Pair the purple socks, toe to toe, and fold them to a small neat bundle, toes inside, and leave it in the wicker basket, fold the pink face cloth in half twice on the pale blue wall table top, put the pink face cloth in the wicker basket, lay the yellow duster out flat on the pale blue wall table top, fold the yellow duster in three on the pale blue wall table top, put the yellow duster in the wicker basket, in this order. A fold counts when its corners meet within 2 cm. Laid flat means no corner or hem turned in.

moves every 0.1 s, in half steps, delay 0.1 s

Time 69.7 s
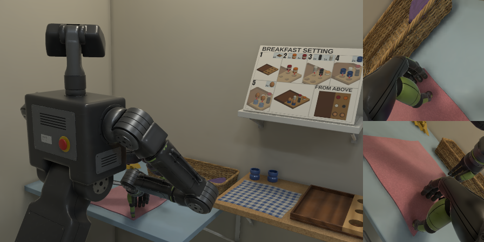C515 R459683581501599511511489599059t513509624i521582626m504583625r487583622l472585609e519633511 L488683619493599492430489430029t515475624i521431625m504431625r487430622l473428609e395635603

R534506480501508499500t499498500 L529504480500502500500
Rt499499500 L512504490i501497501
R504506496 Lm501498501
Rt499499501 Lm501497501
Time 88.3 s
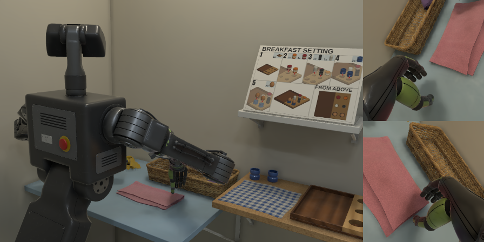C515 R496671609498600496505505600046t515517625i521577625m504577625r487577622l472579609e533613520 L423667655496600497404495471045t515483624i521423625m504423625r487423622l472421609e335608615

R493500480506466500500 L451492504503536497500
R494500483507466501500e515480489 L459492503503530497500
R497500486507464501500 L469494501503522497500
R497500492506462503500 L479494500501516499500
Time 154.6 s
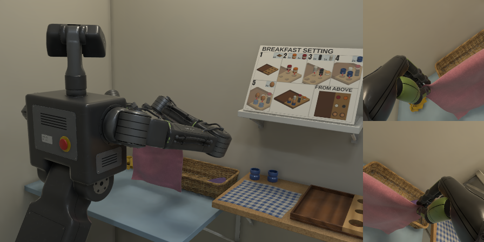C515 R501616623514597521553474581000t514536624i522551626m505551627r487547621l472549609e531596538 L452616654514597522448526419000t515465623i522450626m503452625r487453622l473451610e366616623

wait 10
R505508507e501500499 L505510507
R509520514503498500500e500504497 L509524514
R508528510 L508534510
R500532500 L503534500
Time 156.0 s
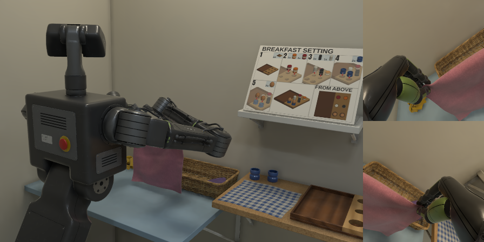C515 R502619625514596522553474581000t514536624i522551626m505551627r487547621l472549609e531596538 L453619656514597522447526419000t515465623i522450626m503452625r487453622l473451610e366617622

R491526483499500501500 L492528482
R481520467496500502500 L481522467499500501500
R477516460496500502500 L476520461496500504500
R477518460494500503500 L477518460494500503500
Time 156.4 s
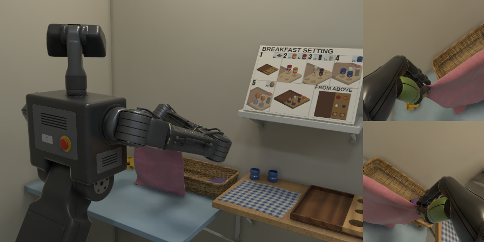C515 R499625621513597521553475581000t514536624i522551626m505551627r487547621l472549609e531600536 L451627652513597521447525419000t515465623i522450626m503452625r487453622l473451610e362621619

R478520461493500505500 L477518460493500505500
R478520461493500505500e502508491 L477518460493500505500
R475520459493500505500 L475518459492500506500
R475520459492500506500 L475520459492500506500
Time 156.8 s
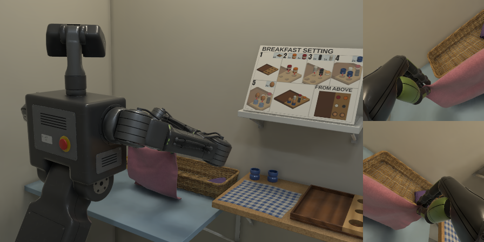C515 R494630614511598517553480582000t514536624i522551626m505551627r487547621l472549609e532602534 L446631645511598517447520418000t515465623i522450626m503452625r487453622l473451610e358622617

R475522459490500505500 L475522459492500506500
R477526460490500505500 L477524460490500508500
R477532463489500506500 L478530461490502508500e481502491
R479534464489500506500 L479532464489500506500
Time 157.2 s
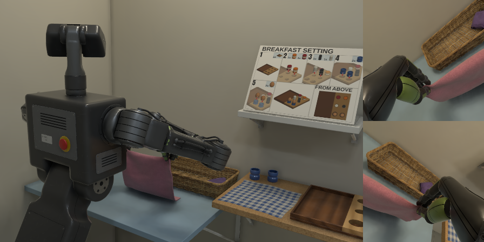C515 R489635605507599511554487583000t514536624i522551626m505551627r487547621l472549609e531606532 L441636636506599511446512417000t515465624i522450626m503452625r487453622l473451610e354624614

R483530468490500508500t505536482 L480528468489500506500
R486522474492500506500 L485520475492500506500
R492512485 L492510485
hold
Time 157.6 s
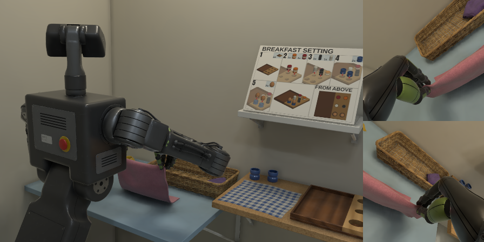C515 R484642598502600504554496584000t515536624i522551626m505550627r487547621l472549609e530610530 L436643629502600504446504416000t515465624i522450625m503452625r487453622l473451610e351624612

hold
L501498499
hold
hold
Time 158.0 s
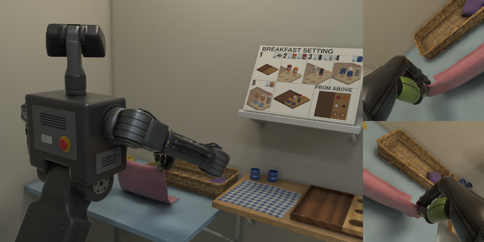C515 R484643598502600503554497584000t515536624i522551626m505550627r487547621l472549609e530610530 L436643629501600503446503416000t515465624i522450625m503452625r487453622l473451610e350625612

hold
hold
hold
hold
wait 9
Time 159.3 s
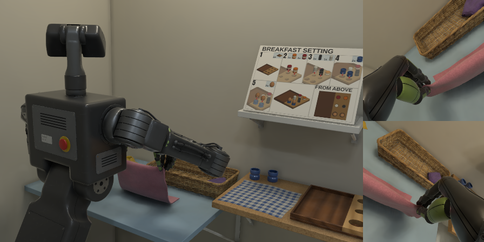C515 R484643598502600503554496584000t515536624i522551626m505550627r487547621l472549609e530610530 L436643629501600503446503416000t515465624i522450625m503452625r487453622l473451610e350625612

hold
hold
hold
hold
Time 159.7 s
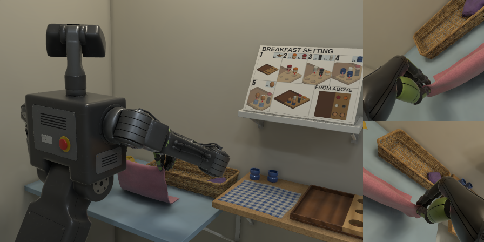C515 R484643598502600503554496584000t515536624i522551626m505550627r487547621l472549609e530610530 L436643629501600503446503416000t515465624i522450625m503452625r487453622l473451610e350625612

hold
hold
hold
hold
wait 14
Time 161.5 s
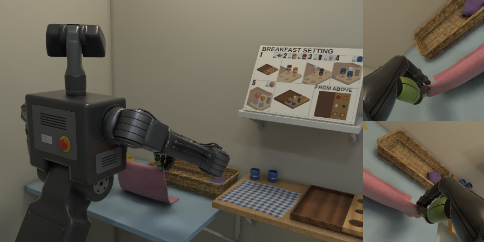C515 R484643598502600503554496584000t515536624i522551626m505550627r487547621l472549609e530610530 L436643629501600503446503416000t515465623i522450625m503452625r487453622l473451610e350625612

hold
hold
hold
hold
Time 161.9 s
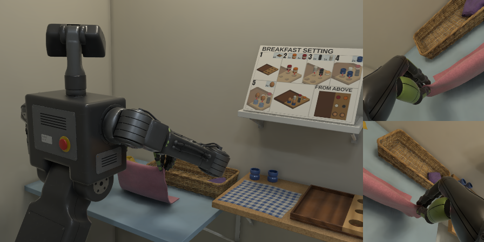C515 R484643598502600503554496584000t515536624i522551626m505550627r487547621l472549609e530610530 L436643629501600503446503416000t515465623i522450625m503452625r487453622l473451610e350625612

hold
hold
hold
hold
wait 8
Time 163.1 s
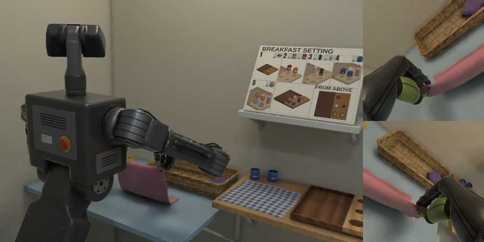C515 R484643598502600503554496584000t515536624i522551626m505550627r487547621l472549609e530610530 L436643629501600503446503416000t515465623i522450625m503452625r487453622l473451610e350625612

hold
hold
hold
hold
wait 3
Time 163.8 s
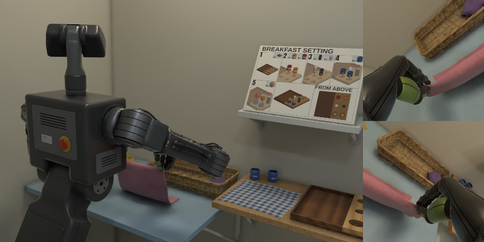C515 R484643598502600503554496584000t515536624i522551626m505550627r487547621l472549609e530610530 L436643629501600503446503416000t515465623i522450625m503452625r487453622l473451610e350625612

hold
R495514490494498503500e503500497 L494514489494500503500
R489532482492498506500i497478490e498508493 L488530481490500505500
R486542479488498508500 L485540475488498508500
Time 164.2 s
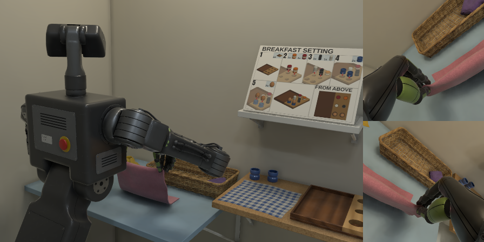C515 R483645597500600500554500584000t515536624i522551626m505550627r487547621l472549609e530610530 L435646628500600500446500416000t515465623i522450625m503452625r487453622l473451610e350625611

R485546481486498509500 L483544477486498509500
R491546492486498509500t505537482 L490546488486498509500
R500544508488498508500 L496544504488498508500
R510536528489498506500 L508536524489498506500
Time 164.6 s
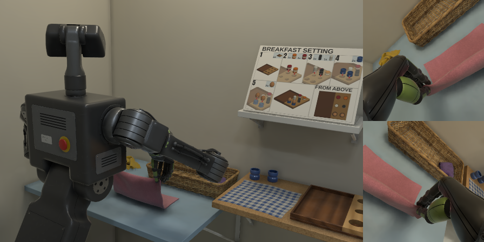C515 R481655594494599490552511585000t514536625i521550626m505550627r487547621l473549609e529614528 L432656624494599490447488416000t515465624i522451625m503452625r487453622l473451610e348627608

R517528540490498505500 L519528539490498505500
R523526546493498505500 L523526543492498503500
R525528544493498505500 L522528541493498505500
R520532540493498505500e491496519 L520532537493498505500
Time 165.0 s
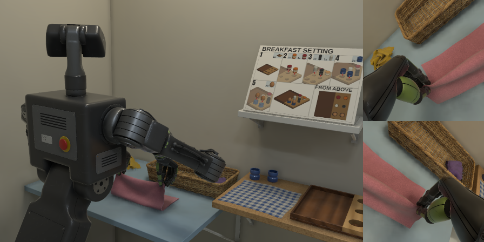C515 R485663603490598483550520584000t514535625i521550625m505550627r487547621l472549609e526615530 L436663632490598483449480416000t515465624i522451625m503452625r487453622l473451610e353628609

R519536536493500505500 L517534535493498505500
R517536529493500505500 L514534529494498503500
R514532523496498504500 L512532522494498503500
R511530518497500503500 L509532517
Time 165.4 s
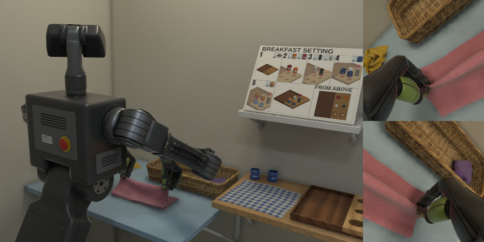C515 R489671610487596477549527583000t514535625i521550625m505550627r487547621l472549609e524615535 L440671639487596477451473417000t515465624i522451625m503452625r487453622l473451610e359629611

R508530515497500503500 L509530514496500502500
R508530512496500502500 L506528511496500502500
R505524510496500502500 L506524511497498503500
R503514506499500501500 L503512506
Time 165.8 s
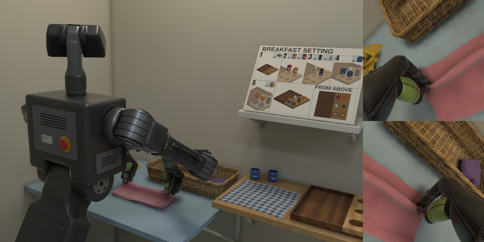C515 R491678614485595473548531582000t514535625i521550625m505550627r487547621l473549609e521617537 L441678642485595473452469418000t515465624i522451625m503452625r487453622l473451610e363630611

L500500500500500500500
L500498497
hold
hold
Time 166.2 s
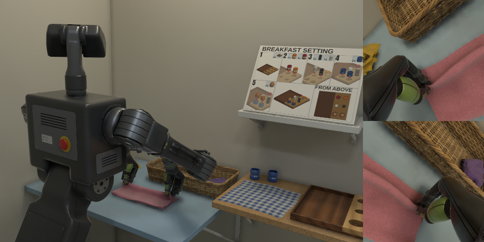C515 R491679614484595473548531582000t514535625i521550625m505550627r487547621l472549609e520618538 L442680643484595473452469418000t515465624i522451625m503452625r487453622l473451610e364631611

hold
hold
hold
hold
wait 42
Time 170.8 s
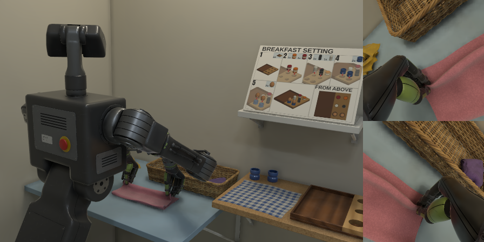C515 R491679614484595473548531582000t514535625i521550626m505549627r487547621l473549609e520618538 L442680643484595473452469418000t515465624i522451625m503452625r487453622l473451610e364631611

hold
hold
hold
hold
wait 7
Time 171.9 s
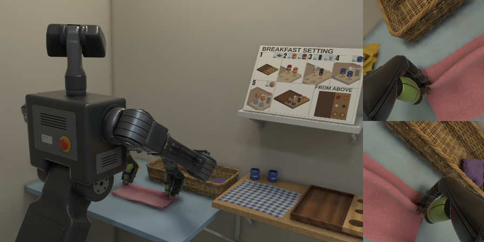C515 R491679615484595473548531582000t514535625i521550626m505549627r487547621l472549609e520618538 L442680643484595473452469418000t515465624i522451625m503452625r487453622l473451610e364631611

hold
hold
hold
hold
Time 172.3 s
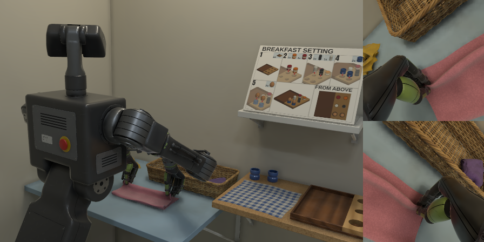C515 R491679615484595473548531582000t514535625i521550626m505549627r487547621l472549609e520618538 L442680643484595473452469418000t515465623i522451625m503452625r487453622l473451610e364631611

hold
hold
hold
hold
hold
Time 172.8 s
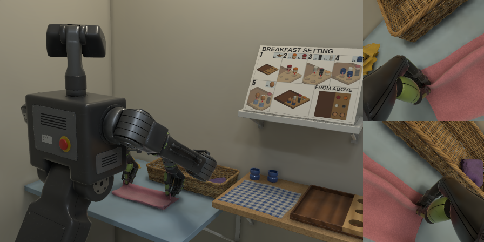C515 R491679614484595473548531582000t514535625i521550626m505549627r487547621l472549609e520618538 L442680643484595473452469418000t515465623i522451625m503452625r487453622l473451610e364631611

hold
hold
hold
hold
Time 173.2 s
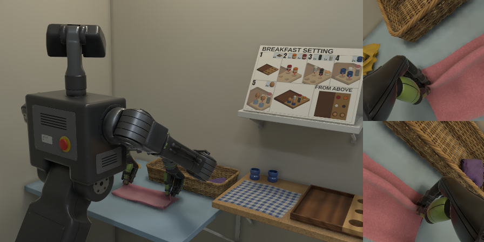C515 R491679614484595473548531582000t514535625i521550626m505549627r487547621l472549609e520618538 L442680643484595473452469418000t515465623i522451625m503452625r487453622l473451610e364631611

hold
hold
hold
hold
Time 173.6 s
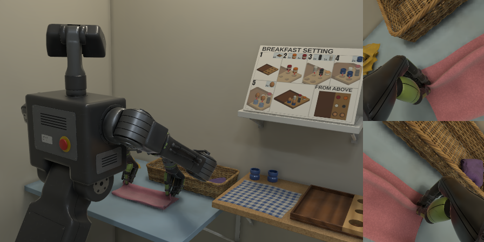C515 R491679615484595473548531582000t514535625i521550626m505549627r487547621l472549609e520618538 L442680643484595473452469418000t515465623i522451625m503452625r487453622l473451610e364631611

hold
hold
hold
hold
hold
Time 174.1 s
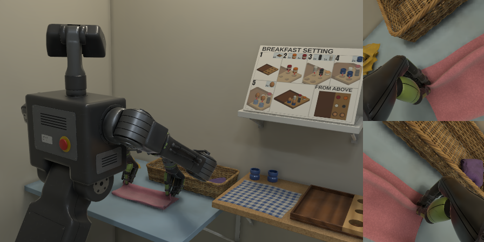C515 R491679615484595473548531582000t514535625i521550626m505549627r487547621l473549609e520618538 L442680643484595473452469418000t515465623i522451625m503452625r487453622l473451610e364631611

hold
hold
hold
hold
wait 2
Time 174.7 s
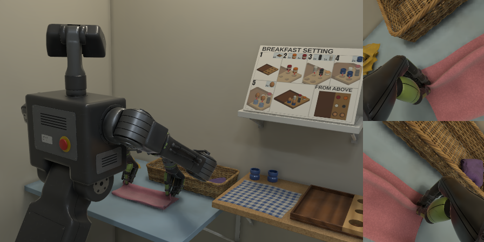C515 R491679615484595473548531582000t514535625i521550626m505549626r487547621l472549609e520618538 L442680643484595473452469418000t515465623i522451625m503452625r487453622l473451610e364631611

hold
hold
hold
hold
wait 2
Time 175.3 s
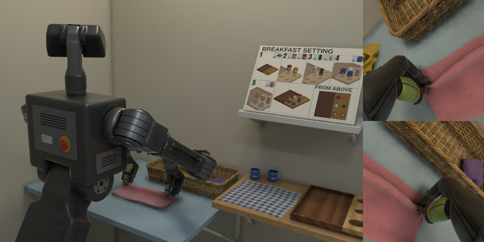C515 R491679615484595473548531582000t514535625i521550626m505549626r487547621l472549609e520618538 L442680643484595473452469418000t515465623i522451625m503452625r487453622l473451610e364631611

hold
hold
hold
hold
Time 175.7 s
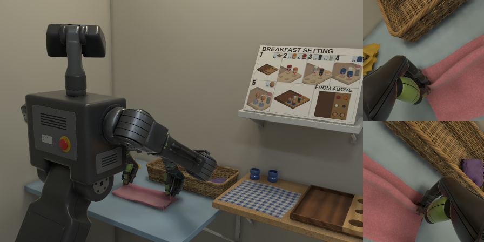C515 R491679615484595473548531582000t514535625i521550626m505549626r487547621l472549609e520618538 L442680643484595473452469418000t515465623i522451625m503452625r487453622l473451610e364631611

hold
hold
hold
hold
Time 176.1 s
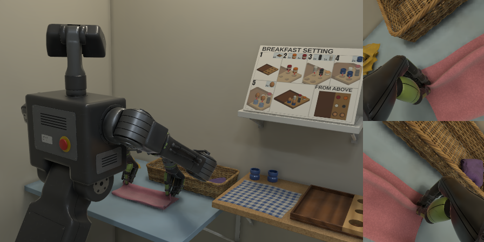C515 R491679615484595473548531582000t514535625i521550626m505549626r487547621l472549609e520618538 L442680643484595473452469418000t515465623i522451625m503452625r487453622l473451610e364631611

hold
hold
hold
hold
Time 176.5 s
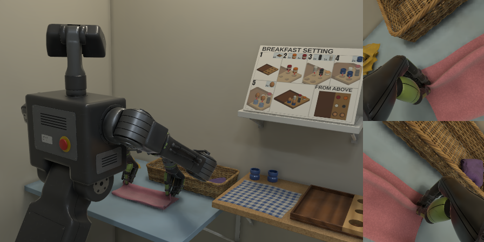C515 R491679614484595473548531582000t514535625i521550626m505549626r487547621l473549609e520618538 L442680643484595473452469418000t515465623i522451625m503452625r487453622l473451610e364631611

hold
hold
hold
hold
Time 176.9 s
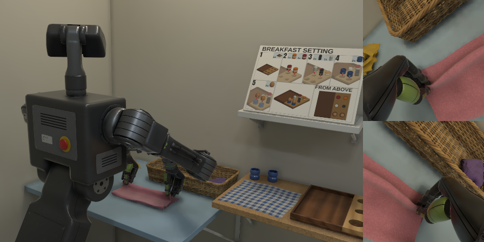C515 R491679614484595473548531582000t514535625i521550626m505549626r487547621l472549609e520618538 L442680643484595473452469418000t515465623i522451625m503452625r487453622l473451610e364631611

hold
hold
hold
hold
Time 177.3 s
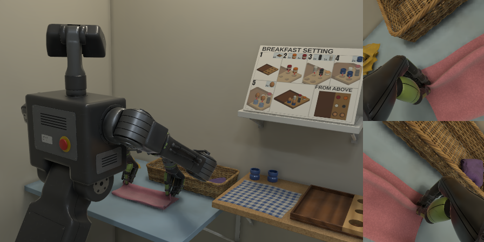C515 R491679615484595473548531582000t514535625i521550626m505549626r487547621l472549609e520618538 L442680643484595473452469418000t515465623i522451625m503452625r487453622l473451610e364631611

hold
hold
hold
hold
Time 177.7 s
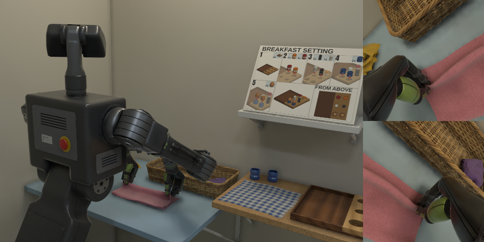C515 R491679615484595473548531582000t514535625i521550626m505549626r487547621l472549609e520618538 L442680643484595473452469418000t515465623i522451625m503452625r487453622l473451610e364631611

hold
hold
hold
hold
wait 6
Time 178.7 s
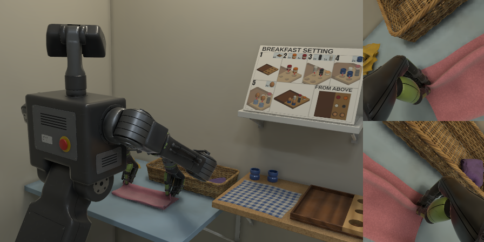C515 R491679615484595473548531582000t514535625i521550626m505549626r487547621l473549609e520618538 L442680643484595473452469418000t515465623i522451625m503452625r487453622l473451610e364631611

hold
hold
hold
hold
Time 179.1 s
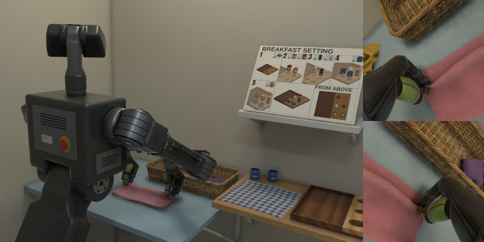C515 R491679615484595473548531582000t514535625i521550626m505549626r487547621l472549609e520618538 L442680643484595473452469418000t515465623i522451625m503452625r487453622l473451610e364631611

hold
hold
hold
hold
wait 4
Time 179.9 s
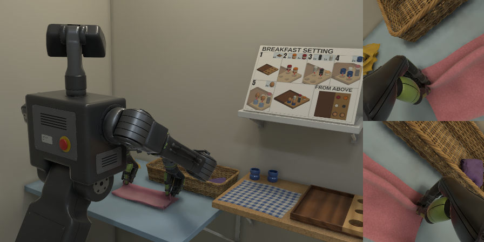C515 R491679614484595473548531582000t514535625i521550626m505549626r487547621l473549609e520618538 L442680643484595473452469418000t515465623i522451625m503452625r487453622l473451610e364631611

hold
hold
hold
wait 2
L501486499503502500500
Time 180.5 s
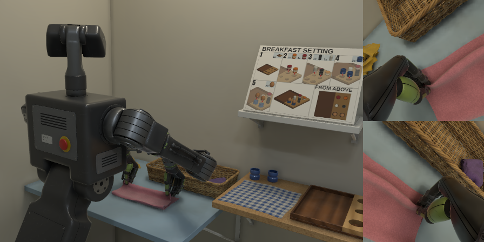C515 R491679615484595473548531582000t514535625i521550626m505549626r487547621l472549609e520618538 L442680643484595473452469418000t515465623i522451625m503452625r487453622l473451610e364631611

L501476501504502498500
L503484506504502498500
L506498508500504500500
L508510510
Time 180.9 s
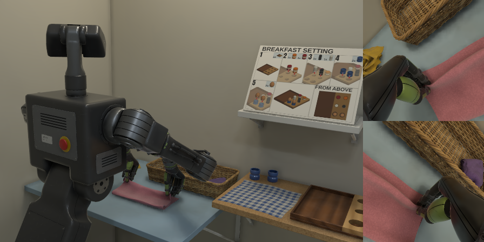C515 R491679614484595473548531582000t514535625i521550626m505549626r487547621l473549609e520618538 L442677644485596475451471418000t515465623i522451625m503452625r487453622l473451610e364630611

L506514508497502500500
L503508503
hold
hold
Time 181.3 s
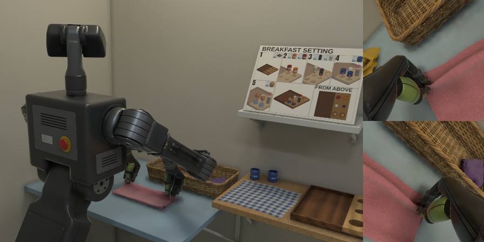C515 R491679615484595473548531582000t514535625i521550626m505549626r487547621l473549609e520618538 L443679646484595474449469419000t515465623i522451625m503452625r487453622l473451610e366630612

hold
hold
hold
hold
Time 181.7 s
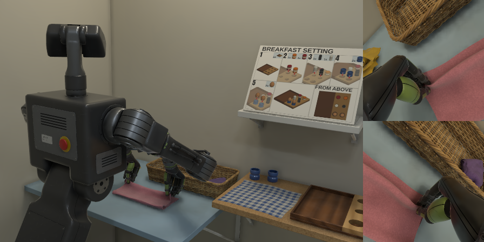C515 R491679615484595473548531582000t514535625i521550626m505549626r487547621l472549609e520618538 L443679646484595474449469419000t515465623i522451625m503452625r487453622l473451610e366630612

hold
hold
hold
hold
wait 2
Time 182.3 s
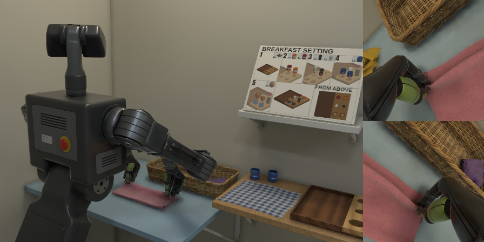C515 R491679614484595473548531582000t514535625i521550626m505549626r487547621l473549609e520618538 L443679646484595474449469419000t515465623i522451625m503452625r487453622l473451610e366630612

hold
hold
hold
hold
